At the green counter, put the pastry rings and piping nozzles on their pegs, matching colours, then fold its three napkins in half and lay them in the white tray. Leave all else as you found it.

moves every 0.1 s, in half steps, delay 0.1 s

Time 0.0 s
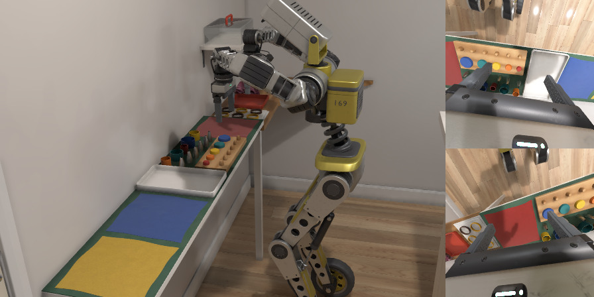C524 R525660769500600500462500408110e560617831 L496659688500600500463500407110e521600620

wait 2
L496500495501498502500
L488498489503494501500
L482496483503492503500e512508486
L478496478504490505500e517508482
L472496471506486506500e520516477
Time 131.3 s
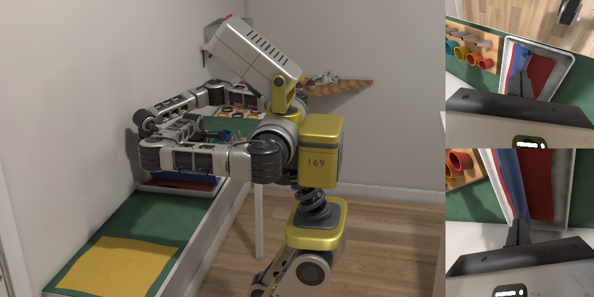C524 R434694672508591541473542414002e489636690 L476694659512591541474542413002e449640568

R495514485506500498500e490510480 L495514485506500498500
R496514487506500498500 L495514485506500498500
R495516485506500498500 L496516487504500499500
R495514485 L496514487504500499500
R495514485504500499500 L495514485506500498500
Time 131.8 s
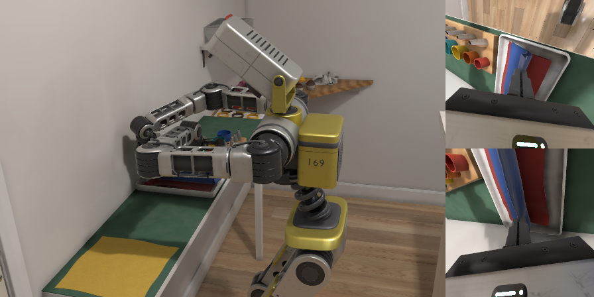C524 R433698668510588546473547416002e486639684 L475698656513588545475547415002e447642562

R496514487506500498500 L495514485506500498500
R496514487506500498500 L495516485506500498500
R496514487506500500500 L496514487506500498500
R496514487506500500500 L496514487
R495514485504500499500 L496514487504500499500
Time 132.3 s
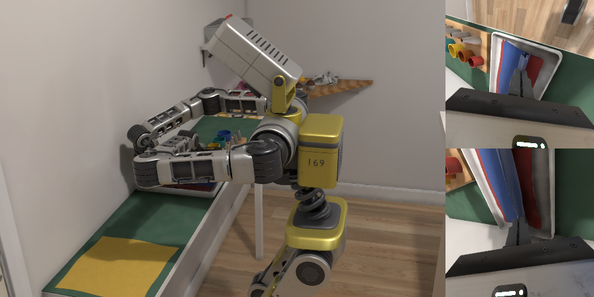C524 R432701665511586550474551418002e483641678 L474701652514586549476551418002e447646556

R496514489504500499500 L496514489506500498500
R496514489504500499500 L496512489
R496512489504500499500 L496512489504500499500
R496512489 L496512489
R497512490504500499500 L496512489504500499500
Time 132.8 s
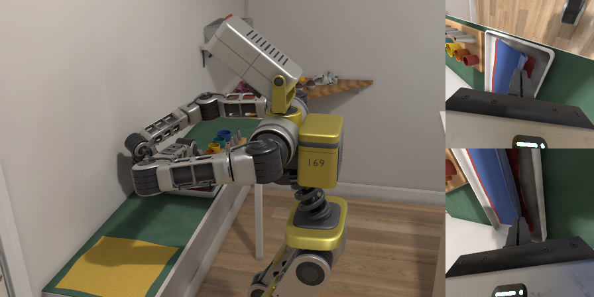C524 R431705661512584553474554420002e481643672 L473705649515584552476554420002e446649550

R497510490 L498510492
R498506494 L498506494
R499502498 L499502498
hold
hold
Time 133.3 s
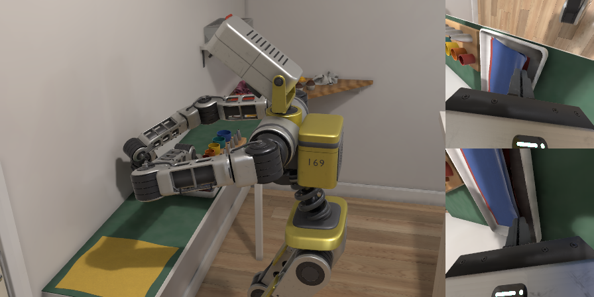C524 R430707659513583555474556421002e481645669 L472707647516583554476556421002e447651548

R500500500500500500512 L500500500500500500512
hold
hold
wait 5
R498492494 L498492494
R496482487 L496482489
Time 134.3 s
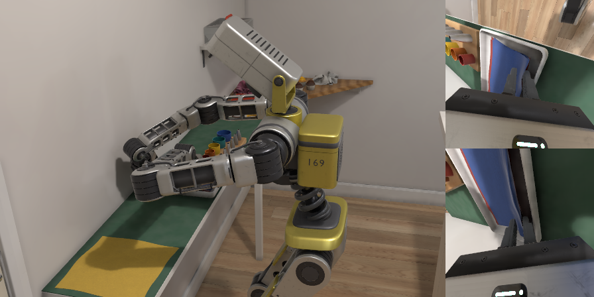C524 R430707659513583555474556421014e481645669 L472707647516583554476556421014e447651548

R495478485 L495478485
R498478486 L495480485
R498478486 L498480486
R496478487500500500503 L497478484500500500503e498482482
R499480490 L495478485e498480482
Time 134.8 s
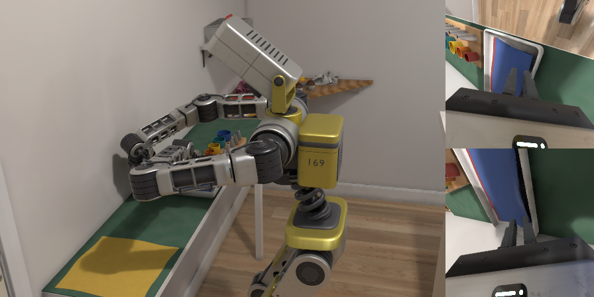C524 R429701655513583555474556421015e480642666 L471702643516583554477556421015e446648543

R502480493500502500500e499482496 L498480486498502501500
R503482497495508504500 L500480485494508502500
R506480498491514505506e502472514 L499482484491516505506e499490496
R511480503487520506500e505470523 L500480479487522506500e499476503
R514476506485524507503e509474535 L500476475485524507503
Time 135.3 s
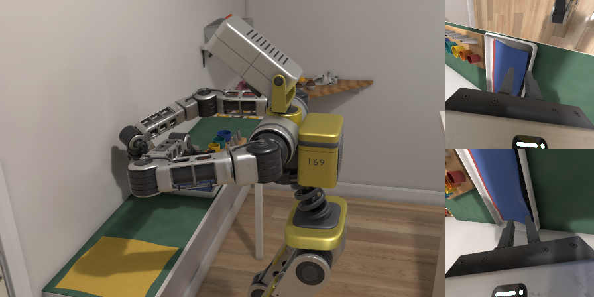C524 R430696654515585550467552421023e480637667 L471696638518585549469552421023e446644541

R517474507483524507500e511476541 L500474475483524507500
R517474507483524507504 L498476475483524507504
R519476509483524507500 L498478475484524509500
R521480508483524507504 L497478478484524509504
R521482508487524511500 L498482480485526511500
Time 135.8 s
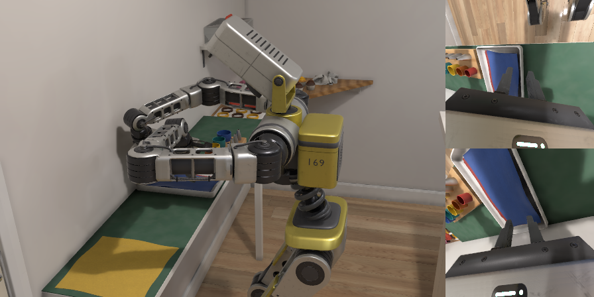C524 R435689656517593533446537424034e484631678 L470690631520593531447537424034e446635543

R519484509487524512504 L496486482487526512504
R519486509487524512500 L495488483487524512500
R519488509489526512504 L493488485488524514504
R521488508490526514500 L493488485488524514500
R522488510490524514503 L493488483490524514503
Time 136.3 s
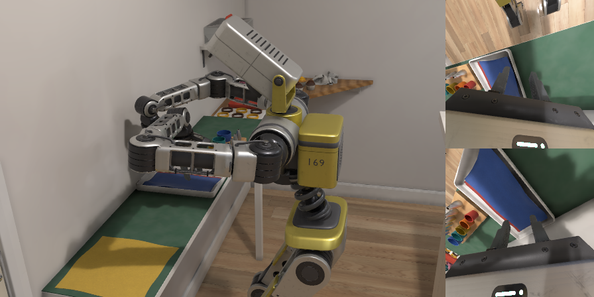C524 R441686658512598519426521436042e490629691 L469686626514598515427521435042e446630547

R522490510488524514500 L493490485490526514500
R521490508487524512504 L493490485488526514504
R519490509489522512500 L494490487489522512500
R517490507491518511500 L494490487491520511500
R514492506494514508500 L494492489492516509500
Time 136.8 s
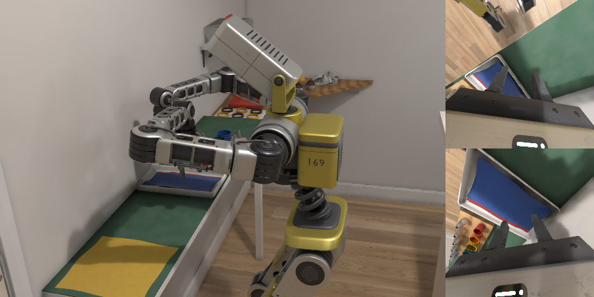C524 R446683660501600507412504452049e499629703 L467683623504600504412505452049e447625550

R510494505495510506500 L496496493494510506500
R505498503497506503500 L497498497497504503500
hold
hold
hold
B500500506
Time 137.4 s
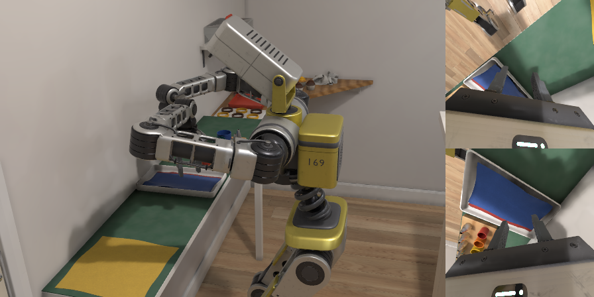C524 R448682661498600504409500458049e503629707 L466682621500600500409500458049e447623552

B500500515
B500500526
R497500499 B500500536
B500500546
R499500498 B500500554
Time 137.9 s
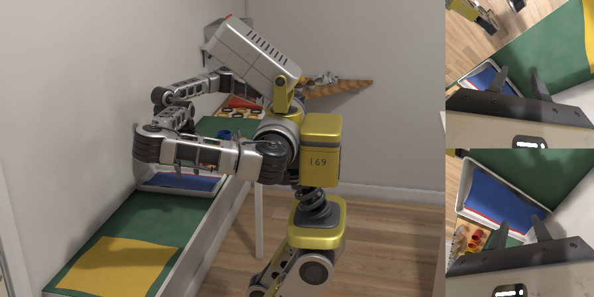C524 R445682655498600503412500453049e495629703 L465682617500600500412500453049e451623544

B500500562
R499500498 L501500497 B500500568
B500500573
B500500577
B500500579
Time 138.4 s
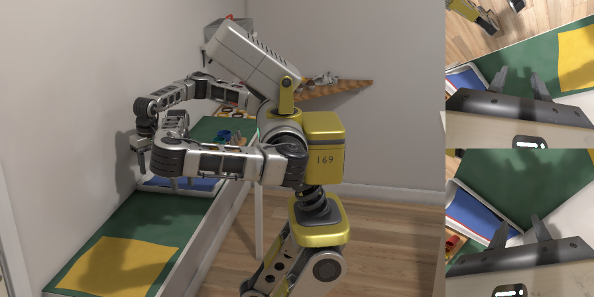C524 R433682627497600503426500432049e471629687 L463682594500600500427500432049e466623522

B500500579
B500500578
B500500576
B500500572
B500500567
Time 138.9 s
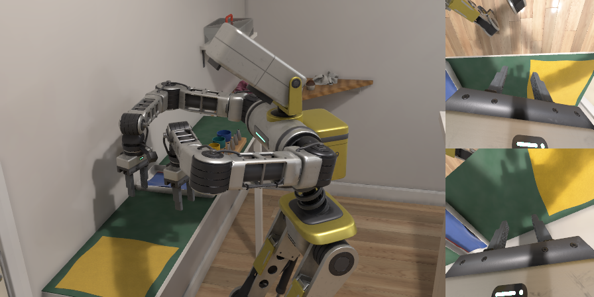C524 R429682591496600502450500414049e447629660 L467682569500600500450500414049e491623501

B500500560
B500500552
B500500544
R501500502 L498500501 B500500534
B500500524
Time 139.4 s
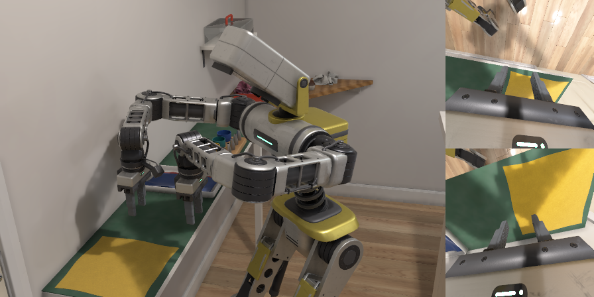C524 R433682565496600501469500405049e436629637 L474682552500600500470500405049e513623491

R499500503 L499500503 B500500513
R499500503
hold
hold
hold
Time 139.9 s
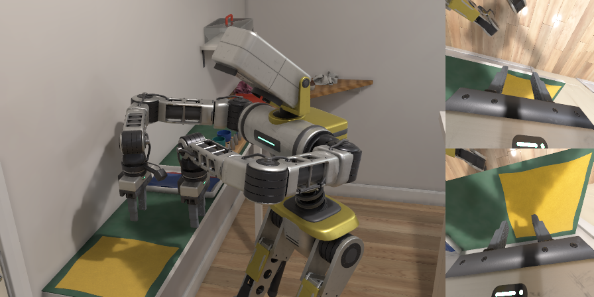C524 R434682561496600501474500403049e434629632 L476682549500600500474500403049e517623490

R486508496 L486508496
R470516493 L470516491
R457524489 L455524485
R447528485500502500500 L446528482500502500500
R443532485 L441532479
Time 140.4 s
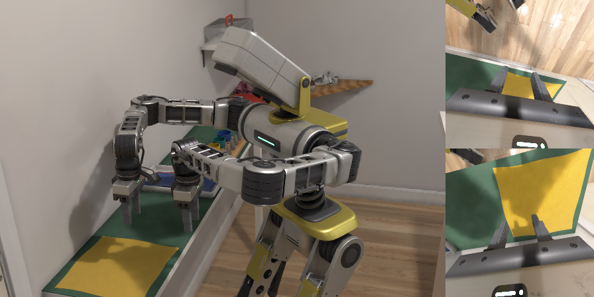C524 R428685559496600501474500403049e434631631 L470685547500600500474500403049e516625491

R440532483 L439532480
R438532484 L439532480
R440532483500502500500 L439532480501502502500
R440534483 L437532480e474520529
R441532485 L440534481498502501500e475516533
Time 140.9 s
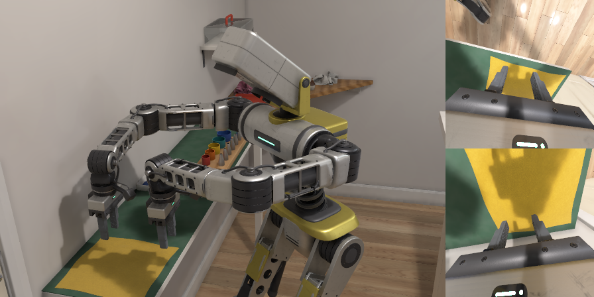C524 R412693555497600501472500404049e434636623 L454693542500600500473501404049e510632496

R448534487 L448534483498502501500
R458536488 L458536486
R474540491 L472540490
R486540494 L484542495
R493538498 L493538498
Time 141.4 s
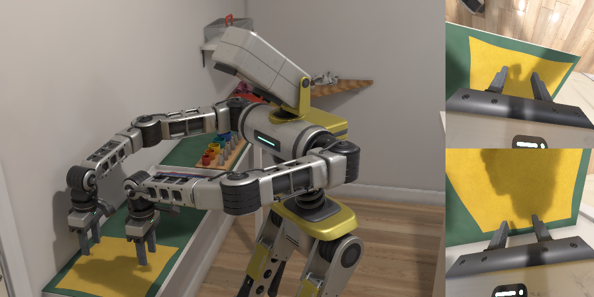C524 R400703552497600501472500404049e437641614 L441703538501600500472500404049e504638504

R497534499 L497532499
R500526500 L500524500
R500516500 L500518500
R500514500 L500514500
R501512502500502500500 L500512500
